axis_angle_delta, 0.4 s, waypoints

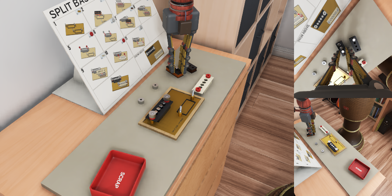R 658 23 829, -1 0 -100, -83 -55 1, 20. Camera 481 785 1335, 26 -73 -63, -94 -34 0

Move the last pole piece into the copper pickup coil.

position: 0.0 -0.1 2.0; gripper: 2.0
